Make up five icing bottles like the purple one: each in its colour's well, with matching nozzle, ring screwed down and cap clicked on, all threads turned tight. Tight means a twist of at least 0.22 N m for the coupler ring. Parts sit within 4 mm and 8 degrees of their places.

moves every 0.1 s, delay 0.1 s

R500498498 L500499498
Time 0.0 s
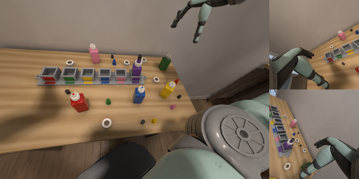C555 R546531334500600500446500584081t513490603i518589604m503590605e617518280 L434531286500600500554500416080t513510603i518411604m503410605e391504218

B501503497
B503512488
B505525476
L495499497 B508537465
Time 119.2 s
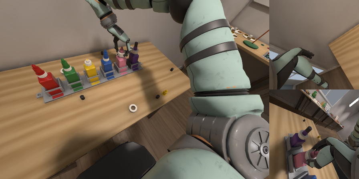C555 R495571351500600500583500444029t512519604i518561605m503561605e534513325 L377530240500600500577500436080t513510603i518411604m503410605e391519158

R501500499500552500500e515528513
R502500500500552501500
R503500500500552501500
R503500500500552500500
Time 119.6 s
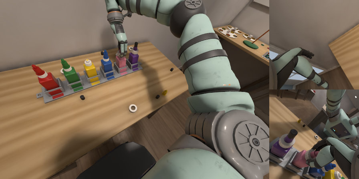C555 R495571351500600500518500402029t512519604i518561605m503561605e545525330 L377531240500600500577500436080t513510603i518411604m503410605e391519158

R502500500500553500500
R501500499501553501500
R501499499501553501500
R501499499501553501500
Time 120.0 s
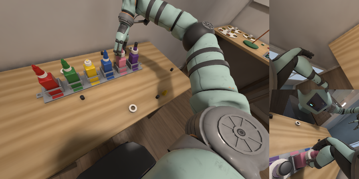C555 R495572351501600500450500414029t512519604i518561605m503560605e560533331 L377531240500600500577500436080t513510603i518411604m503410605e391519158

R501499499501553501500
R501499499501553501500
R500499499501553501500
R500499499502553501500
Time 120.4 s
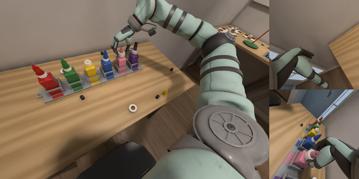C555 R495572351502600499401502487029t512519604i518561605m503560605e582535325 L377531240500600500577500436080t513510603i518411604m503410605e391519158

R501498499502549501500
R500498499501530502500e508490495
hold
hold
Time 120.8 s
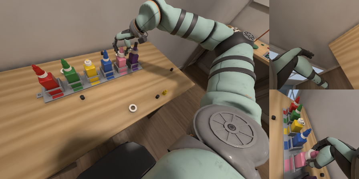C555 R495572351500600499406500534029t512519604i518561605m503560605e587531322 L377531241500600500577500436080t513510603i518411604m503410605e391519158

R501498499501500500500
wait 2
Rt502513497i499491498m500496499
Rt501505499i500497499m500499499
Rt500499500i500501500m500501500
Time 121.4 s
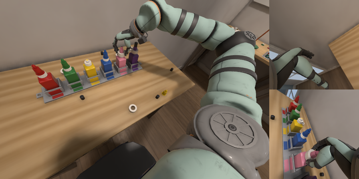C555 R495572351500600500406500534030t512518604i518561605m503561605e587530322 L377531240500600500577500436080t513510603i518411604m503410605e391519158

Rt500499500i500501500m500501500
Rt500498500i500502500m500502500
Rt500498500i500502500m500503500
Rt500497500i500503500m500503500
Ri500501500
R500499499500496500500t500497500i500502500m500502500
R501499499500477500500t500495500i500504500m500504500
R501499499500458500500
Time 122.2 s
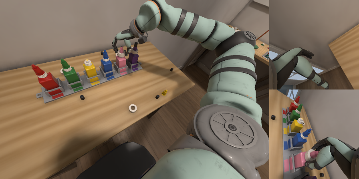C555 R495572351500600500404500527039t512514604i518565605m503566605e586531322 L377531240500600500577500436080t513510603i518411604m503410605e391519158

R501499500500449500500
R501499500500447500500t501498500
R500499500500447500500
R500499499500447500500
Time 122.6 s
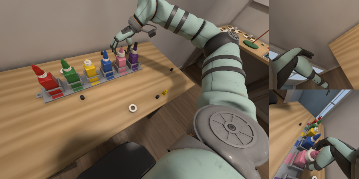C555 R495572351500600499412500453046t512510604i518569605m503569605e574535328 L377531241500600500577500436080t513510603i518411604m503410605e391519158

R500498499501446500500
R500498499501446500500
R500499499501447499500
R501498498501447499500
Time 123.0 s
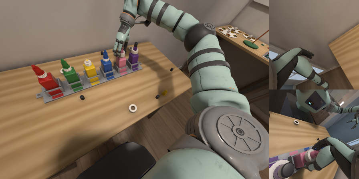C555 R495572351499600499474499403047t513509604i518569605m503569605e554531331 L377531240500600500577500436080t513510603i518411604m503410605e391519158

R501498499501447499500
R501498499502447499500
R501498499502447499500
R502498499501446499500
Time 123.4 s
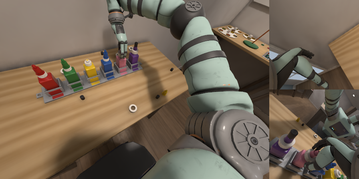C555 R494572351499600499551500414047t513509604i518569605m503569605e537519327 L377531240500600500577500436080t513510603i518411604m503410605e391519158

R503498500501446499500
R503499500501447500500
R502499500501447500500
R502498500501447500500
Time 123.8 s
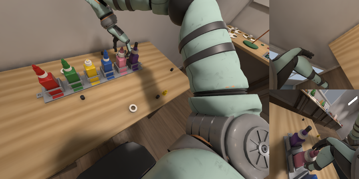C555 R495572351500600499598500479047t513509604i518569605m503569605e536509323 L377531240500600500577500436080t513510603i518411604m503410605e391519158

R501498499500447500500
R501498499500448500500
R501499499500448501500
R502499499500448501500e536500502
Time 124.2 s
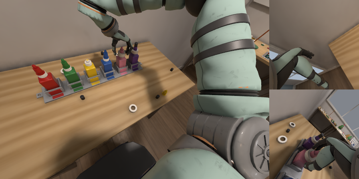C555 R495572351500600500582500557047t513509604i518569605m503569605e546504322 L377531240500600500577500436080t513510603i518411604m503410605e391519158

R502498500500448500500
R502498500500448500500
R502499499500448501500
R502499499499448501500t500503500i500497500m500497500
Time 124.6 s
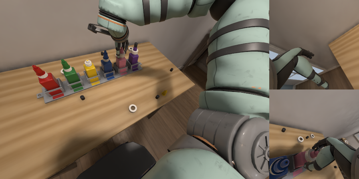C555 R495572351501600500515500599047t513509604i518569605m503569605e565507322 L377531241500600500577500436080t513510603i518411604m503410605e391519158

R502499500499448501500t500505500m500499500
R502499501499448501500t500503500i500498500m500498500
R502499500499448501500t500505500i500497500m500498500
R501499500499452501500t499500500i500500501m500499500
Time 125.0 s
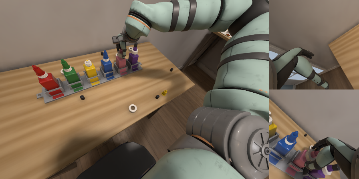C555 R495572351501600500439501579041t513513604i518566605m503567605e582514319 L377531241500600500577500436080t513510603i518411604m503410605e391519158

R501498501500471501500t500499500i500501500
R501498501500490501500i500501500
Rt500499500
Rt500503500i500497500m500497500
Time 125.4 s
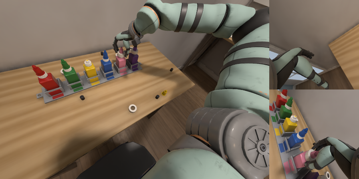C555 R495572351500600501414500552041t513513604i518566605m503566605e585516318 L377531241500600500577500436080t513510603i518411604m503410605e391519158

R501499500t500509500i500491500m500492500
Rt500502500i500499500m500499500
Rt500508499i500496499m500498499
Rt501513497i500492498m500497499
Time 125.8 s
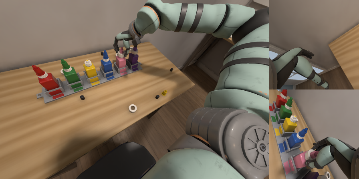C555 R495572351500600500415500552032t513517605i518562606m503562605e585516318 L377531241500600500577500436080t513510603i518411604m503410605e391519158

Rt501518495i499488497m501495498
R501498499500504500500t501516496m501495499
R501499499500523500500t501517496i499487498m500493499
R500499499500542500500e482488504
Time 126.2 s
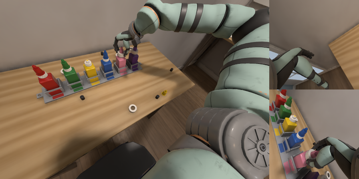C555 R495572351500600500416500554029t513520604i518561605m504562605e585516318 L377531241500600500577500436080t513510603i518411604m503410605e391519158

R500499499500551500500
R500499499500553500500
R500499499500553500500
R501499499500554499500
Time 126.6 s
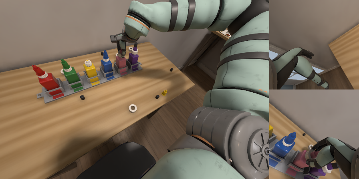C555 R495572351499600499482501598029t512520604i518560606m503561605e570509322 L377531241500600500577500436080t513510603i518411604m503410605e391519158

R501499499500554499500e447486503
R501499499500553499500
R501499499500553499500
R501499498500553499500
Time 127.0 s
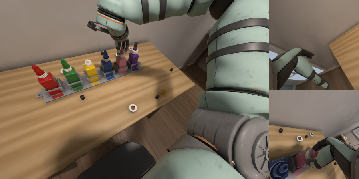C555 R495572351499600500559501581029t512520604i518560606m503561605e550504322 L377531240500600500577500436080t513510603i518411604m503410605e391519158

R501500499500553499500
R501500499500553500500
R501499499500552500500t503517495i499489497
R501499500500552500500
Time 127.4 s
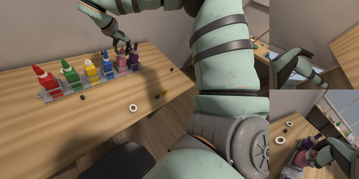C555 R495572351500600500599500512029t512519604i518560606m503561605e536508323 L377531240500600500577500436080t513510603i518411604m503410605e391519158

R501500500500552500500
R502500499500552500500
R502499499500552501500
R502500500500552501500e515528514
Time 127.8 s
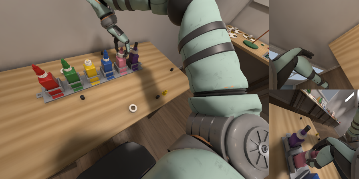C555 R495572351500600500577500436029t513520604i518561605m503561605e535516326 L377531240500600500577500436080t513510603i518411604m503410605e391519158

R502500500500552500500
R503500499500552500500
R503500499500553500500
R502499499500553500500
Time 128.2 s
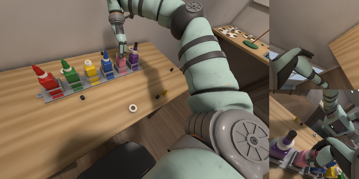C555 R495572351500600500508500400029t513519604i517560605m503561605e550528331 L377531240500600500577500436080t513510603i518411604m503410605e391519158

R501499499500553501500
R501499499501554501500
R501499499501553501500
R501499499500553501500
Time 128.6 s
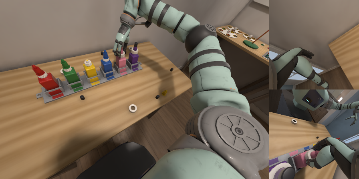C555 R495573351501600500441501419029t513519604i517560605m503561605e566535331 L377531240500600500577500436080t513510603i518411604m503410605e391519158

R500499499500553501500
R500499499500553500500
R500499498501553500500
R500499498501549501500
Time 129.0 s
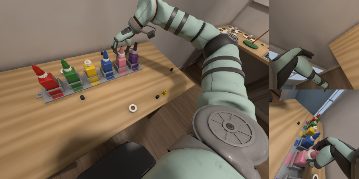C555 R495573351502600499400502498029t513519604i517560605m503561605e585533324 L377531241500600500577500436080t513510603i518411604m503410605e391519158

R500498499501530502500
hold
hold
hold
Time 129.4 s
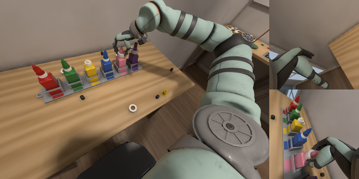C555 R495573351500600500406500534029t513519604i517560605m503561605e587532322 L377531241500600500577500436080t513510603i518411604m503410605e391519158

hold
hold
R501498498
hold
hold
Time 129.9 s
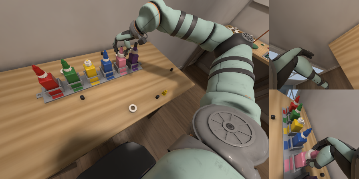C555 R495573351500600500406500533029t513519604i517560605m503561605e587532322 L377531241500600500577500436080t513510603i518411604m503410605e391519158

Rt501513497i500491498m501495498
Rt500504499i500497499m500498499
Rt500499500i500501500m500501500
Rt500499500i500501500
Rt500499500i500502500m500502500
Rt500498500i500502500m500503500
R501499499t500497500i500503500m500504500
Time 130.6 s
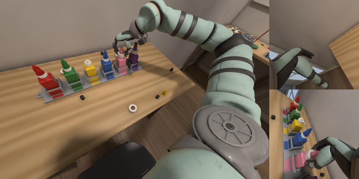C555 R495573351500600500406500533033t513517604i518562605m503562605e587532322 L377531240500600500577500436080t513510603i518411604m503410605e391519158

Rm500502500
R501499499500497500500t500497500i500502500m500501500
R501499499500478499500t500495500i500504500m501504500
R501499500500458499500i500504500
